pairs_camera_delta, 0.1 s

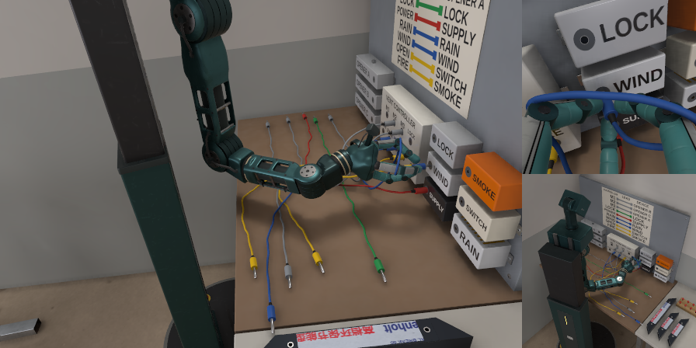R 356 -16 866, 99 15 -7, -16 96 -23, 15, tips 0 -17 150, 13 8 150, -13 8 150. Base. Camera 605, -11 -85 -52

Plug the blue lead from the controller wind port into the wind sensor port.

position x=-1 y=+0 z=+0 rotation rx=+0.0 ry=+0.0 rz=+0.2 grip=+8 thumb thumb_x=+0 thumb_y=-5 thumb_z=+2 index index_x=+3 index_y=+2 index_z=+2 middle middle_x=-3 middle_y=+2 middle_z=+2 | base forward=+0 left=+0 turn_left=+0.0
